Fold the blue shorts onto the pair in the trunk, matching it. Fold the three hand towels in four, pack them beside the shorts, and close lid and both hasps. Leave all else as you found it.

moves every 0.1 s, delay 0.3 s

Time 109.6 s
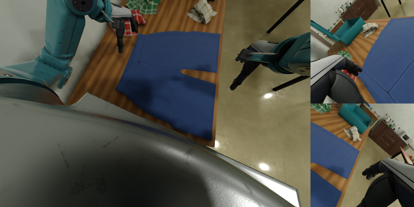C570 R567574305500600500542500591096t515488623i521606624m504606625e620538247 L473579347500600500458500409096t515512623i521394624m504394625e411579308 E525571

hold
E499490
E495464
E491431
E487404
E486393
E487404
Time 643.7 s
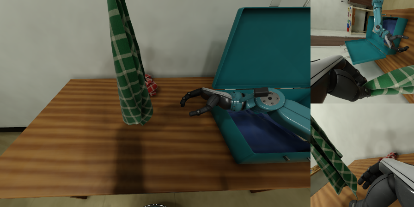C545 R529569316414535463460500592038t515520624i521573625m504573626e625562256 L480489324498574567400500497000t514460625i521449626m504450625e408501286 E500546

R497502498500500501500t500497500i500503500m500503500
R493504495499501502500t500494500i500506500m500506500
R489507492499502502500i500506500
R486509491499503502500
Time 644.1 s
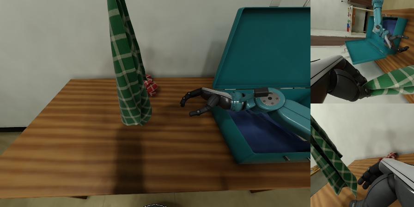C545 R529569316414535463460500592038t515520624i521573625m504573626e625562256 L480489324498574567400500497000t514460625i521449626m504450625e408501286 E500546

R484510492499504503500
R483509493499504503500
R483509494499504503500
R483509495499504503500
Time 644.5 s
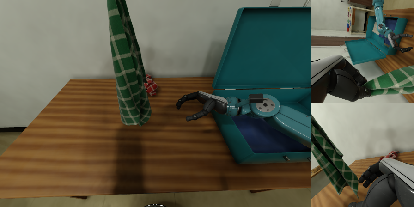C545 R524572313412532465463500593049t515515624i521579625m504579626e625563255 L480489324498574567400500497000t514460625i521449626m504450625e408501286 E500546

R482509496499504503500e496501507
R482507497499504503500
R481505497499504503500
R480504498499504503500e493504511
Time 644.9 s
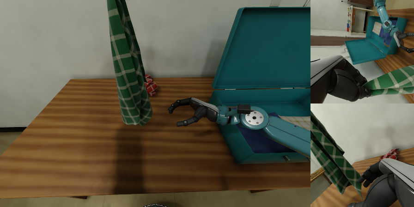C545 R517575311409527470468500595050t515514624i521579625m504579626e624566256 L480489324498574567400500497000t514460625i521449626m504450625e408501286 E500546

R480502499499503503500e488517506
R480501500499502502500e484527503
R482501504500502501500e483525504
R482500508
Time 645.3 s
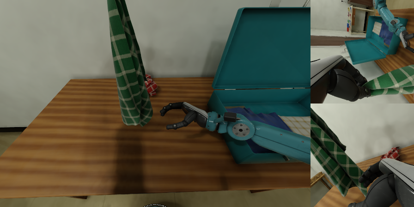C545 R509578310406523475474500597050t515514624i521579625m504579626e621566260 L480489324498574567400500497000t514460625i521449626m504450625e408502286 E500546

R483500510
R484500511
R486500511
R488500510
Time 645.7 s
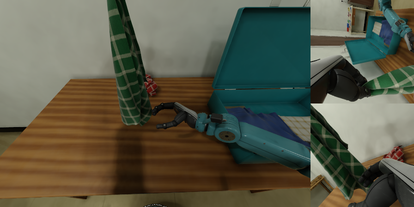C545 R501578311405520476476500597050t515514624i521579625m504579626e614575262 L480489324498574567400500497000t514460625i521449626m504450625e408501286 E500546

R491500508
R493501506
R496501503
hold
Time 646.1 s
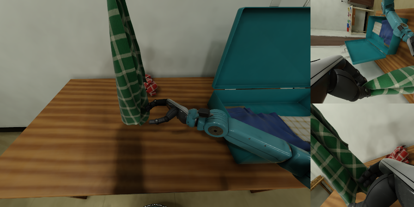C545 R495578316405520477476500597050t515514624i521579625m504579626e608579267 L480489324498574567400500497000t514460625i521449626m504450625e408501286 E500546

hold
hold
hold
hold
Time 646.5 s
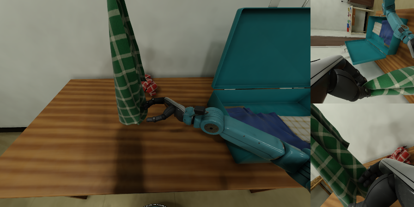C544 R493578318405521477476499597050t515514624i521579625m504579626e606580269 L481489324498574567400500497000t514460625i521449626m504450625e408502286 E500546

hold
hold
hold
hold
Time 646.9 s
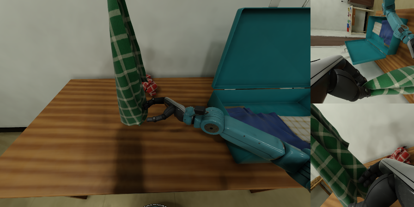C544 R493577318405521477477499597050t515514624i521579625m504579626e606580269 L480489324498574567400500497000t514460625i521449626m504450625e408502286 E500546

hold
hold
hold
hold
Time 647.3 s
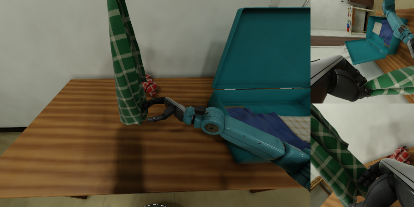C544 R493577318405521477477499597050t515514624i521579625m504579626e606580269 L480489324498574567400500497000t514460625i521449626m504450625e408502286 E500546

hold
R498502500e504490506
Re507479512
Re509474513
Re507477511
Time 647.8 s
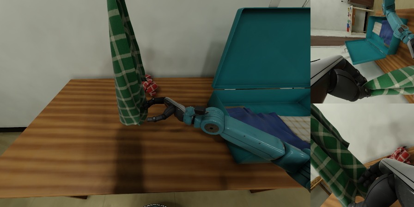C544 R493577318405521477477499597050t515514624i521579625m504579626e606580269 L480489324498574567400500497000t514460625i521449626m504450625e408502286 E500546

Re505480509
Re503483508
Re502486506
Re502488506
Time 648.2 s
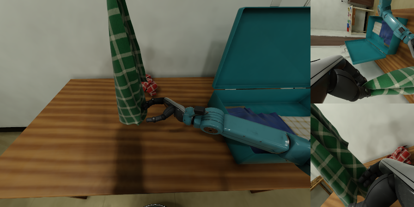C545 R493577317405520477476500597050t515514624i521579625m504579626e609571273 L481488324498574567400500497000t514460625i521449626m504450625e408501286 E500546

Re501489505
Re501489505
hold
Re501491504
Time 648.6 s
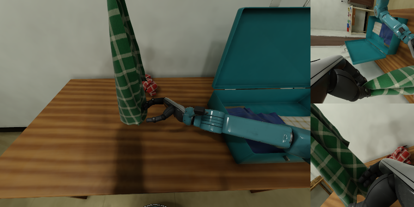C545 R493578318405521477476500597050t515514624i521579625m504579626e610565276 L480489324498574567400500497000t514460625i521449626m504450625e408501286 E500546

Re500489505
hold
Re500493503
hold
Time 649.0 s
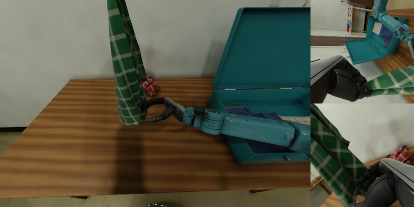C545 R493578317405521477476500597050t515514624i521579625m504579626e610561278 L481489324498574567400500497000t514460625i521449626m504450625e408501286 E500546

hold
hold
hold
hold
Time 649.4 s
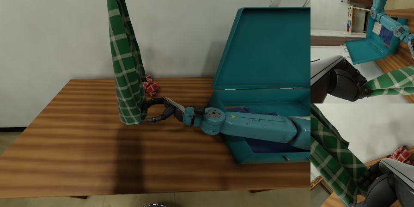C545 R493578318405520477476500597050t515514624i521579625m504579626e610558279 L480489324498574567400500497000t514460625i521449626m504450625e408501286 E500546

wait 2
R500499500 L500499499
R500495500e500500496 L500494498e505499503
R500486499e499496492 L500486497501500500500e510496505
R501478499e499488490 L500478497e512489503
R500473499e498482492 L500473498e513484500
R500474499e498480493 L500474500e512482499
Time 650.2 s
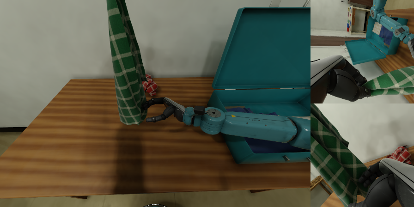C545 R493578318405521477476500597050t515514624i521579625m504579626e610559279 L481488324498574567400500497000t514460625i521449626m504450625e409502286 E500546

R500477500e498480494 L500477501e510483499
R500480501e497481494 L500480501e508484498
R500481501e497481494 L500481502e507485498
R500485501e497482494 L500485503e506488499
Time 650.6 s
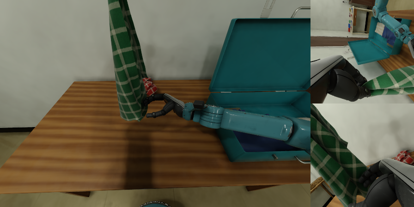C545 R493576322405520477476500597050t515514624i521579625m504579626e610561280 L480487328498574567400500497000t514460625i521449626m504450625e414505291 E500546

R500492501e497489495 L500492503e506494501
Re498497497 L500498502e504500502
hold
hold
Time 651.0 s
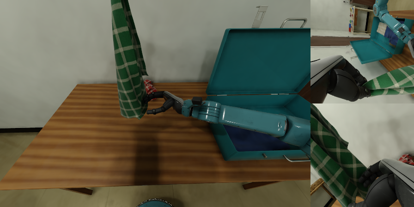C545 R493577326405520477476500597050t515514624i521579625m504579626e608562282 L480488333498574567400500497000t514460625i521449626m504450625e417508295 E500546

hold
L500499499499500500500
hold
hold
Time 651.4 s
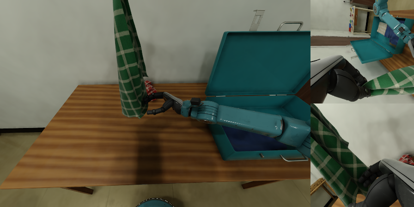C545 R493579327405520477476500597050t515514624i521579625m504579626e608563281 L480490334498574567400500497000t514460625i521449626m504450625e418510296 E500546

hold
hold
hold
hold
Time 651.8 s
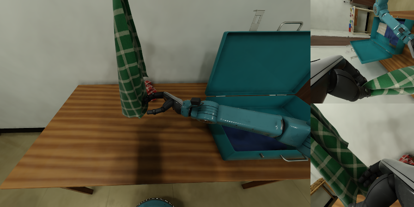C545 R493578327405520477476500597050t515514624i521579625m504579626e608563282 L480489334498575567400500497000t514460625i521449626m504450625e418510296 E500546

hold
hold
hold
hold
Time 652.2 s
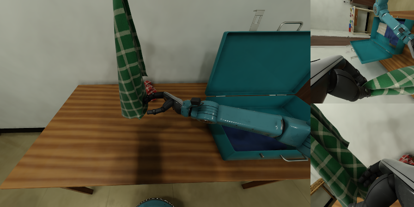C545 R493578327405520477476500597050t515514624i521579625m504579626e608563282 L480489334498575567400500497000t514460625i521449626m504450625e418510296 E500546

hold
R499499501
R497498502
R495497504
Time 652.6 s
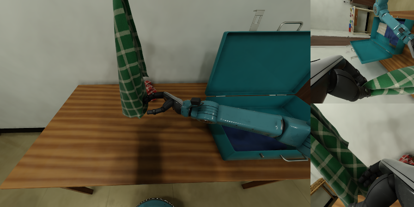C545 R493578327405520477476500597050t515514624i521579625m504579626e608563282 L480489334498575567400500497000t514460625i521449626m504450625e418510296 E500546

R494497505
R493497504
R492497502
R492497501
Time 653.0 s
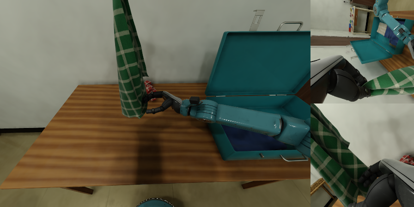C545 R492578328405520477476500597050t515514624i521579625m504579626e607563283 L480489334498575567400500497000t514460625i521449626m504450625e418510296 E500546

R492498500
R492499499
R492499498
R492500497
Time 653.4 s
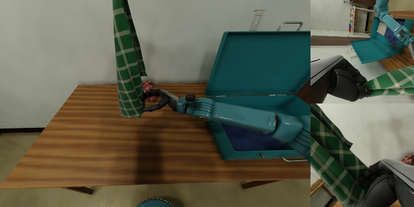C545 R488577329405520477476500597050t515514624i521579625m504579626e604563285 L480489334498575567400500497000t514460625i521449626m504450625e418510296 E500546

R493500497
R495500498
R497500498
hold
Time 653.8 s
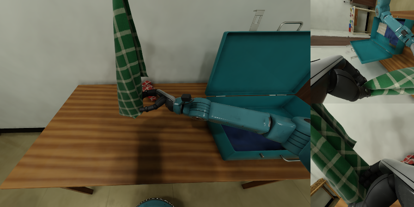C545 R485576328405521477476500597050t515514624i521579625m504579626e602566285 L480489334498575567400500497000t514460625i521449626m504450625e418510296 E500546

hold
hold
hold
hold
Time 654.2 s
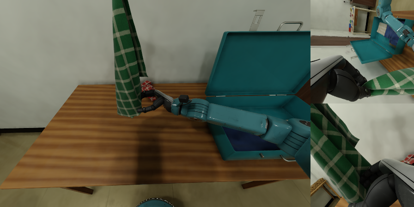C545 R484576327405521477476500597050t515514624i521579625m504579626e601567285 L480489334498575567400500497000t514460625i521449626m504450625e418510296 E500546

hold
hold
hold
hold
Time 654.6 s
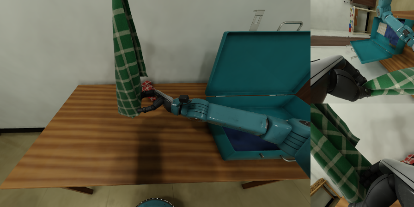C545 R484576327405520477476500597050t515514624i521579625m504579626e601567285 L480489334498575567400500497000t514460625i521449626m504450625e418510296 E500546

R499500500
R498500500
R497501501
R495502501
R494503500
R494503499
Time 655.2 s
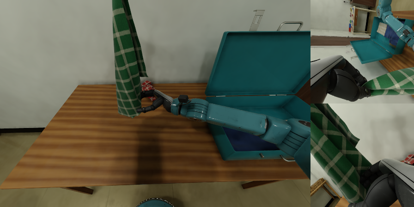C545 R483576327405520477476500597050t515514624i521579625m504579626e600567285 L480489334498575567400500497000t514460625i521449626m504450625e418510296 E500546

R494502498
R494501496
R495501495
R496501496
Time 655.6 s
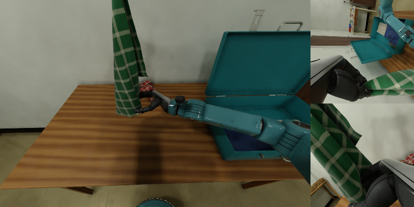C545 R481577327405520477476500597050t515514624i521579625m504579626e598569286 L480489334498575567400500497000t514460625i521449626m504450625e418510296 E500546

R497501497
hold
hold
hold
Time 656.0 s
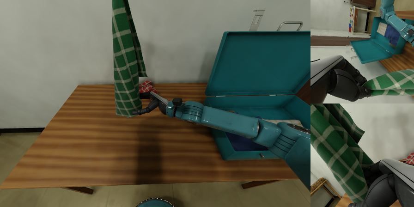C545 R479578326405521477476500597050t515514624i521579625m504579626e597572285 L480489334498575567400500497000t514460625i521449626m504450625e418510296 E500546

hold
hold
hold
hold
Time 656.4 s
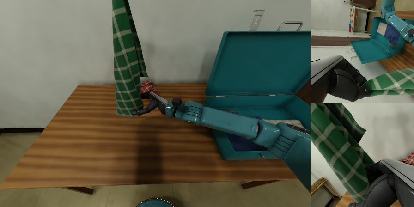C545 R478578326405520477476500597050t515514624i521579625m504579626e596572285 L480489334498575567400500497000t514460625i521449626m504450625e418510296 E500546

hold
hold
hold
hold
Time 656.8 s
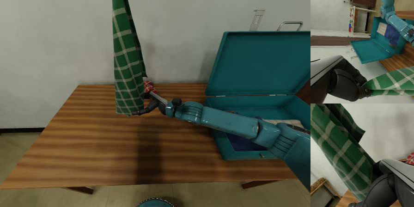C545 R478578326405520477476500597050t515514624i521579625m504579626e596572285 L480489334498575567400500497000t514460625i521449626m504450625e418510296 E500546

hold
hold
hold
hold
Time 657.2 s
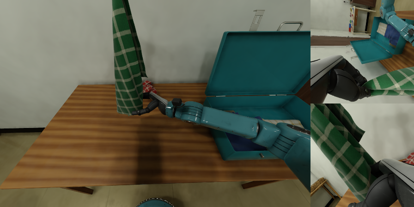C545 R478578326405520477476500597050t515514624i521579625m504579626e596572285 L480489334498575567400500497000t514460625i521449626m504450625e418510296 E500546

hold
hold
hold
hold
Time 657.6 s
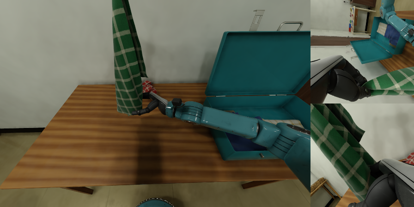C545 R478578326405520477476500597050t515514624i521579625m504579626e596572285 L480489334498575567400500497000t514460625i521449626m504450625e418510296 E500546

hold
hold
hold
hold
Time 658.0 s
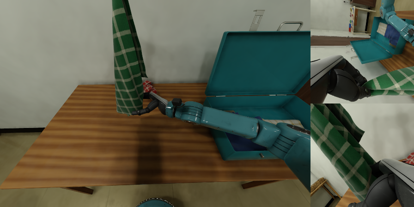C545 R478578326405520477476500597050t515514624i521579625m504579626e596572285 L480489334498575567400500497000t514460625i521449626m504450625e418510296 E500546

hold
hold
hold
hold
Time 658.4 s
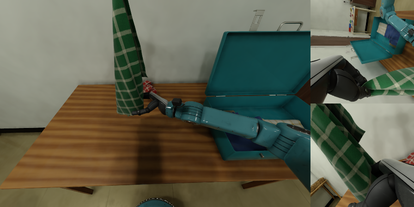C545 R478578326405520477476500597050t515514624i521579625m504579626e596572285 L480489334498575567400500497000t514460625i521449626m504450625e418510296 E500546

R501500499t500507500i500494500m500494500
R502500498t500512500i500489500m500488500
R503499497t500513500i500488500m500487500
R504499497t500511500i500488500m500487500
R505499497t500508500i500495500m500494500
R505500497t500503500i500495500m500495500
R505499498t500503500i500497500
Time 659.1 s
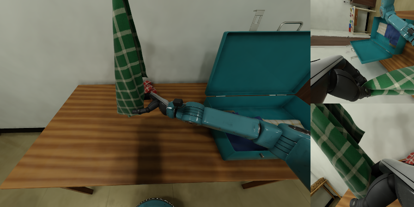C545 R479577325405520477476500597027t515526624i521568625m504568626e597572285 L480489334498575567400500497000t514460625i521449626m504450625e418510296 E500546

R505499498t500502499i500496499m500497499
R506499499t500507498i499494498m501496498
R506499500t500508497i499494498m501495498
R506499500t500506498
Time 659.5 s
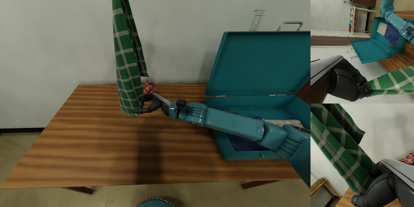C545 R482577324405520477476500597016t515531624i521562626m504562626e599572283 L480489334498575567400500497000t514460625i521449626m504450625e418510296 E500546

R505499500m500498500
R506499500
R506499500
R505499500t500499501i500501501
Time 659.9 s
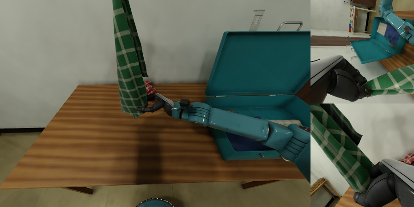C545 R484577323405520477476500597003t516538622i520556623m505557624e601571283 L480489334498575567400500497000t514460625i521449626m504450625e418510296 E500546

R504499500t500497501
R503499500t500496502i501502501m500501501
R502499500
R501500499t500497501
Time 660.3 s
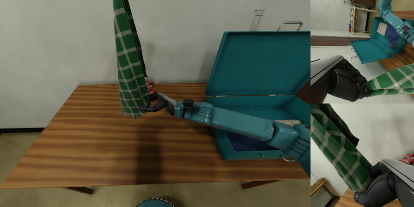C545 R486576324405520477476500597003t515538622i520556624m504557624e603569282 L480489334498575567400500497000t514460625i521449626m504450625e418510296 E500546

Rm500499500
hold
hold
hold
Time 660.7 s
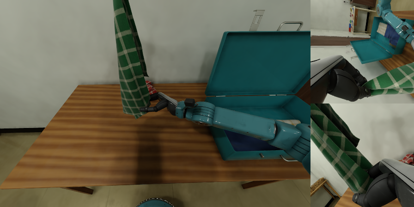C545 R487576323405520477476500597008t515534624i521558625m504558625e604568282 L480489334498575567400500497000t514460625i521449626m504450625e418510296 E500546

hold
Rm500501500
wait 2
R502500501
R504500501
R506499501
R507499500t500499500
R507499501
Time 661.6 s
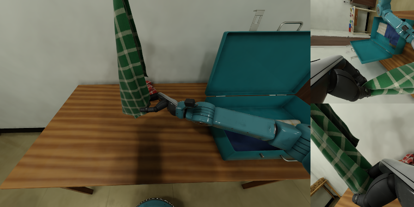C545 R487576323405520477476500597009t515534624i521558625m504557625e605568281 L480489334498575567400500497000t514460625i521449626m504450625e418510296 E500546

R507499501
R508500501
R508500500
R507499501
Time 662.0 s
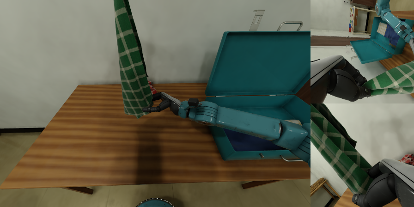C545 R490576324405520477476500597009t515533624i521558625m504557625e607566281 L480489334498575567400500497000t514460625i521449626m504450625e418510296 E500546

R507499501
R508500501
R507499500
R506499500
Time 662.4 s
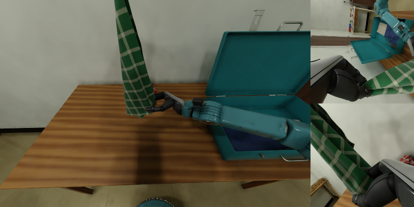C545 R493576324405520477476500597010t515533624i521558625m504557625e609564280 L480489334498575567400500497000t514460625i521449626m504450625e418510296 E500546

R506500500
R505500501
R503500501
hold
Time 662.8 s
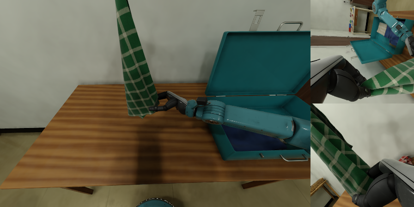C545 R496575324405521477476500597010t515533624i521558625m504557625e611561279 L480489334498575567400500497000t514460625i521449626m504450625e418510296 E500546

R501500500
hold
hold
Rt500499501i500503501m500504501
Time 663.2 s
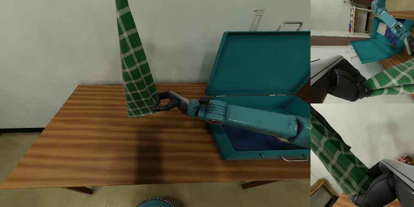C545 R497575325405520477476500597010t515533624i521558625m504557625e612560279 L480489334498575567400500497000t514460625i521449626m504450625e418510296 E500546

hold
Rm500503500
hold
hold
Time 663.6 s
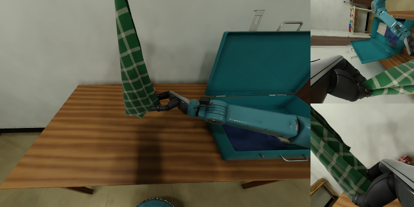C545 R498575325405520477476500597010t515533624i521558625m504558625e612560279 L480489334498575567400500497000t514460625i521449626m504450625e418510296 E500546

hold
hold
hold
hold
